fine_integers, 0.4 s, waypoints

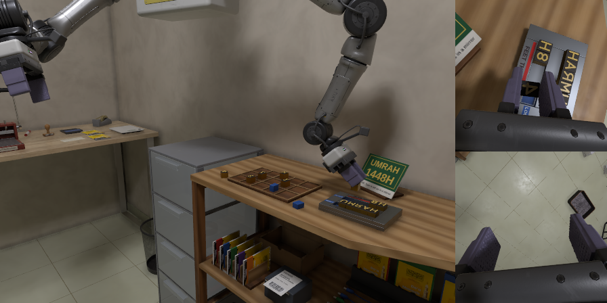R 518 -32 1203, 0 35 -94, 72 65 24, 94. L -41 568 946, 4 71 -70, 100 -6 0, 25. Camera 889 738 1260, -81 -53 -26, -55 84 0
51758,-3208,120281,-11588,-27285,-4941,9400,-4090,56846,94565,-18120,-17079,-7640,2497

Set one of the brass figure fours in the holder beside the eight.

51734,-3237,120270,-11601,-27280,-4933,9400,-2240,60211,93429,-19628,-15786,-8276,36
